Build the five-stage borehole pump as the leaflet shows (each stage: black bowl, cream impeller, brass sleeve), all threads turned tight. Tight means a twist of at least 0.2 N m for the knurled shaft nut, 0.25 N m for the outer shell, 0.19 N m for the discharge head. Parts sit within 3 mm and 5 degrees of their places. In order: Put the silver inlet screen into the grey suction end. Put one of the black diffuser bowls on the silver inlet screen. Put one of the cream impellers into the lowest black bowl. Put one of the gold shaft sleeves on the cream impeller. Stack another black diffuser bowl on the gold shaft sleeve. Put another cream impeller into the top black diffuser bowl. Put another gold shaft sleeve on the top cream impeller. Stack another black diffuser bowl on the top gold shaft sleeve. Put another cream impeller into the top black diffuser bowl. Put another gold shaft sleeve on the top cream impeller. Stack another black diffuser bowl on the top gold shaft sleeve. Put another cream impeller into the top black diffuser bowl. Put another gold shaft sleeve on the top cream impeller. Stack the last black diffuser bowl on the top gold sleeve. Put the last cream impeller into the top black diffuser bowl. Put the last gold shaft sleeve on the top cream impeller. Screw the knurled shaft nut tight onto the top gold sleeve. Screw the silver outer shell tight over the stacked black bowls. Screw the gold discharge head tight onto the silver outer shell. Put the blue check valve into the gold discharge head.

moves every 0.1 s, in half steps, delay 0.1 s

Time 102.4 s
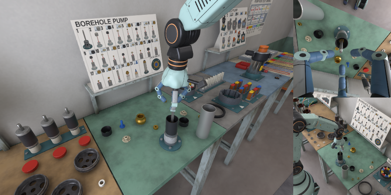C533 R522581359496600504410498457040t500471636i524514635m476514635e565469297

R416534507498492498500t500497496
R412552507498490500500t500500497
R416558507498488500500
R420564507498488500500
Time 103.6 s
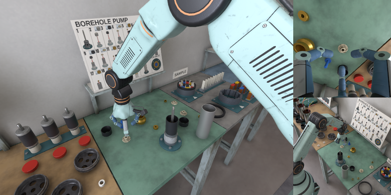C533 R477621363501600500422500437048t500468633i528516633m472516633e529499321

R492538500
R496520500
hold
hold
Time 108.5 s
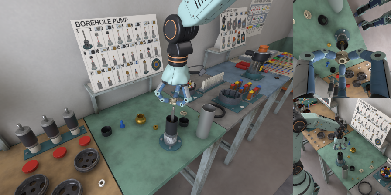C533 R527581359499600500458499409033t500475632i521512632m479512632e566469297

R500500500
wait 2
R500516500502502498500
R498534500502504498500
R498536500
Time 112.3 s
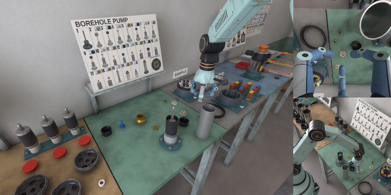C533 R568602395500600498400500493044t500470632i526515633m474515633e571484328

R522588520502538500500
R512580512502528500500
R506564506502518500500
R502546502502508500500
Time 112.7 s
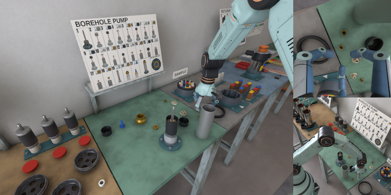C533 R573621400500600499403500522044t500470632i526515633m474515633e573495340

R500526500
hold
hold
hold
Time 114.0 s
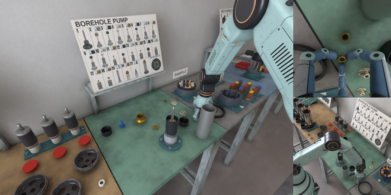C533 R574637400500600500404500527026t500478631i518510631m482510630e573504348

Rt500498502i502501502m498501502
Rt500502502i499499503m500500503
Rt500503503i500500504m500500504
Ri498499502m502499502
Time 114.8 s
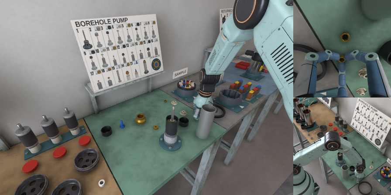C533 R574637400500600500404500527014t500484634i512507634m487508633e573504348

Rt500504496i494497494m506496495
Rt500505496i493496494m507496495
Ri493496496
Rt500504498
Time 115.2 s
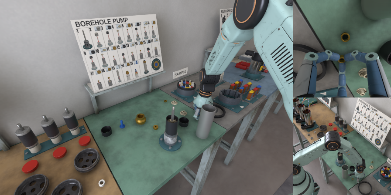C533 R574637400500600500404500527013t500485632i512507631m488507631e573504348

hold
hold
R498482502
R496462504
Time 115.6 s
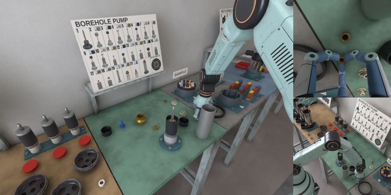C533 R574636400500600500404500527013t500485632i512507632m488507631e573503347

R490444508
R482434510
R476418512
R472408508
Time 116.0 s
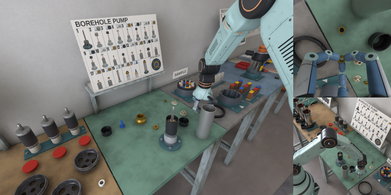C533 R571624402500600500404500527013t500485632i512507632m488507631e572498343

R466406501
R462408495
R456412485
R454418475
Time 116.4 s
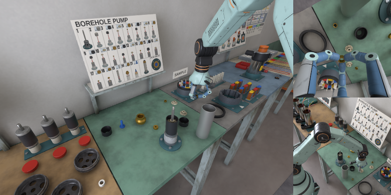C533 R563603402500600500404500527013t500485632i512507632m488507631e569489333

R447422463
R445430453
R445446443
R441454433
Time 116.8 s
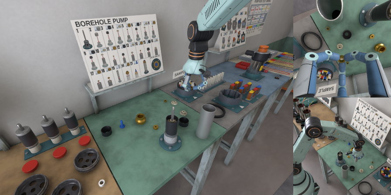C533 R551587393500600501404500527013t500485632i512507632m488507631e567480321

R441464427
R443476423
R445488421
R445496421
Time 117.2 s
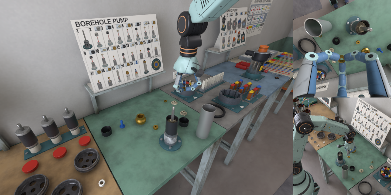C533 R537579374500600500404500526013t500485632i512507632m488507631e565472304

R453504429m505496497
R463510439
R471512452
R484514472
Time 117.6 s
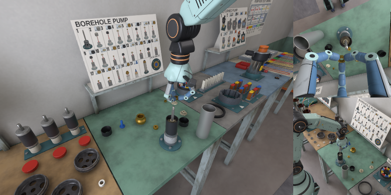C533 R528581361500600500404500526013t500484632i512507632m487507632e565470299

R492508486
hold
R500500500
hold
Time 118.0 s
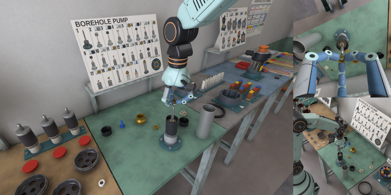C533 R527582359500600500404500527013t500484632i512507632m487507632e565469298

hold
R498514500
R498528500
R498530500
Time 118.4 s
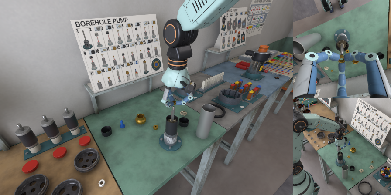C533 R527584359500600500404500527013t500484632i511507632m487507632e565470298

R500528500
R500528500
R500532500
R500542500
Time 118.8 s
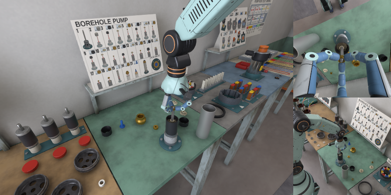C533 R527591359500600500404500527013t500484632i512507632m487507632e563471302

R500550500
R500544500
R500532500
R500516500
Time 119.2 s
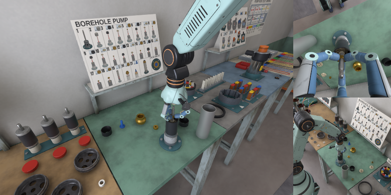C533 R527600358500600500404500527013t500484632i512507632m487507632e559474307

hold
hold
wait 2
Rt500502499i497498498m503499498
R498494500t500501500i499500500m501500500
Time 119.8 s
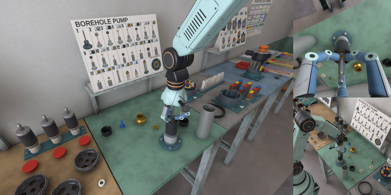C533 R527601358500600500404500527013t500484632i512507632m487507632e559475308

R500480500t500498500i502501500m498501500
R500462500t500496500i503502500m496502500
R500442500t500489499i510506499m491505499
R502428500t500482503i521512507m481511507
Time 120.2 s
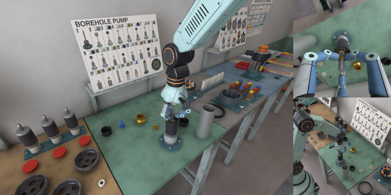C533 R527597359500600500404500527017t500482633i513508632m486508632e560473305

R506422508500506498500t500482510i522513513m480512513
R512432518498514498500t500484512i516509512m485509512
R527476538498528500500i507504506
R541524555500542500500
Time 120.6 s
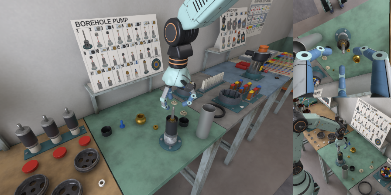C533 R528581360500600500405500531064t500461642i536521644m465520643e565470298

R545556561500552500500t500499501
R541570557500556500500
R539578553502562500500
R537582549502564500500
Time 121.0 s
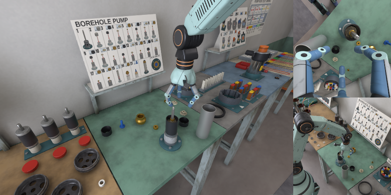C533 R537591373500600499423501564070t500457645i537522645m463521645e563474309

R535584545502558500500
R531584542502554498500
R525578536502544498500
R518566526502532500500
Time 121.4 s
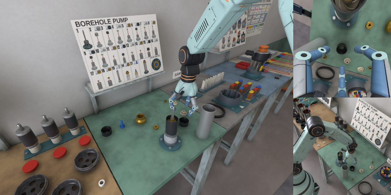C533 R546611384500600499463501593070t500457645i537522645m463521645e561486328

R514552516502520500500
R506536508
R502520504
hold
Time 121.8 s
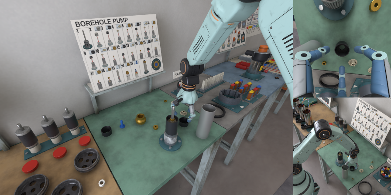C533 R548621387500600499475501597070t500457645i537522645m463521645e561491334

hold
hold
hold
R500522500
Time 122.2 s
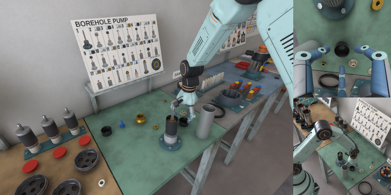C533 R548622387500600500474500597070t500457645i537522645m463521645e561491334

R500542502
R500540502
R500530500
R500516498
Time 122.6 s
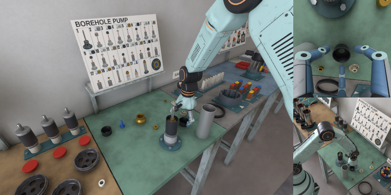C533 R548629387500600499474501597070t500457645i537522645m463521645e560495337

hold
hold
Rt500509501i490494501m509495501
Rt500511501
hold
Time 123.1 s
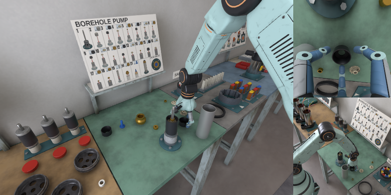C533 R548630387500600500474500597061t500462646i533519646m467519646e559496338

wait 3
Ri499500501m502500501
Rt500502501i499499501m503499501
hold
Ri498499500m504499500
Rt500502499i498499499m503498499
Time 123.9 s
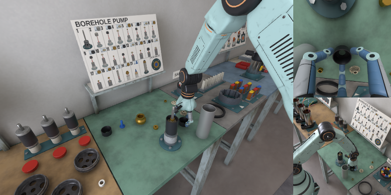C533 R548630387500600500474500597048t500468648i528516647m472516648e559496338

Rt500502498i498499498m503498497
R500498500
R500482500t500501497i497499497m502498496
R500462500
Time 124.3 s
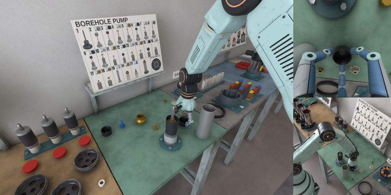C533 R548630387500600500474500597048t500468646i528516646m473516646e559496338

R498440496
R494422490
R488410484
R484402476
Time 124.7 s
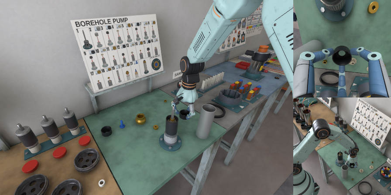C533 R547615386500600500474500597048t500468644i527516645m472516644e561489331

R477404468
R473406462
R467410457
R463412451
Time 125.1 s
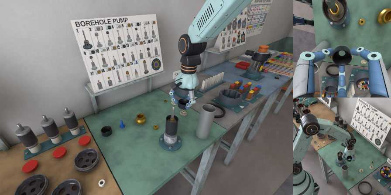C533 R542594379500600500474500597048t500468644i527516645m472516644e563477316

R461420447
R457426443
R457440443
R459458447
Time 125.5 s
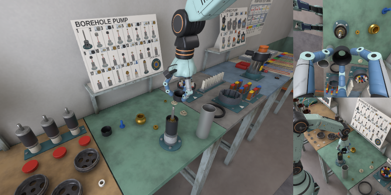C533 R533576366500600500474500597048t500468644i527516645m472516644e566470300

R469484460
R480506476
R490510488
R498504496500502502500
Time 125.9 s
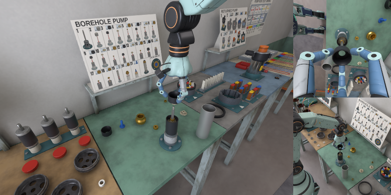C533 R527574359501600500474500597048t500468644i527516645m472516644e567468294

R500500500
hold
hold
R498518500498500500500
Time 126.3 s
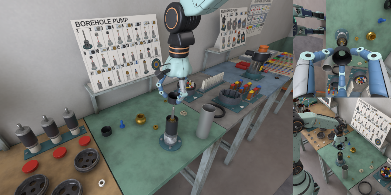C533 R527574359500600500475500597048t500468644i527516645m472516644e567468294

R498540498
R498558500498500502500
R500566500
R500564500
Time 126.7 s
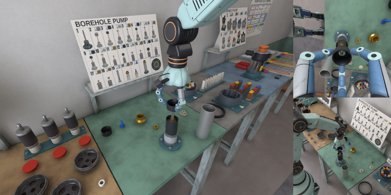C533 R527586359499600498475501597048t500468644i527516645m472516644e564470300

R500560498
R500544500
R500530500
R500514500
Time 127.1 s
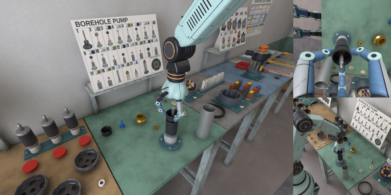C533 R527595358499600498475501597048t500468644i527516645m472516644e561473304

hold
R500500500
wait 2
Rt500490500i509505500m491505500
Rt500482500i512507500m488507500
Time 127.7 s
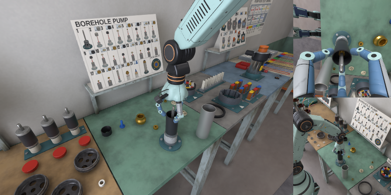C533 R527596358499600499475501597048t500468644i527516645m472516644e560473305

Rt500482500i512507500m488507500
Rt500494501i509505501m492505501
Rt500502502i503502502m498502502
Rt500505502i500500502
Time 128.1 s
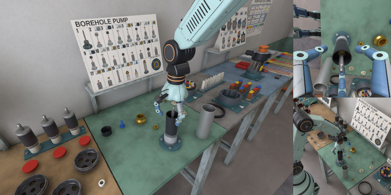C533 R527596358499600499475501597078t500450645i539523645m460523644e560473305

Ri498499501m502499502
hold
hold
hold
R500470500t500505496i495497495m505497495
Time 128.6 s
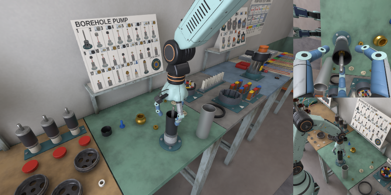C533 R527596358499600499475501597074t500455647i539523647m461523647e560473305

R502440502t500510492i490494488m510494487
R508426510t500511487i490494487m510494487
R514432524t500509494i496498500m503498500
R525476550t500509496i489494497m510494498
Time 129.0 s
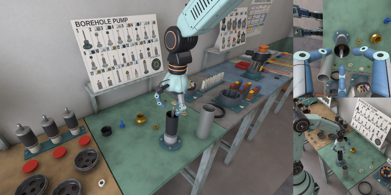C533 R527585359499600499475501597053t500465639i530517636m471517636e564470300

R535526573500500498500t500498501i499499497m501499497
R541554583500502498500t500497499m500500495
R541562581t500497497m496502497
R539566575
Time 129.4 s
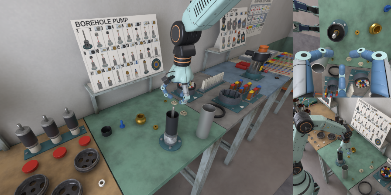C533 R536589376499600498476502597046t500467635i526515633m474515633e562476313

R537568573502502498500
R537572575
R537574573504502500500
R535576571504502500500
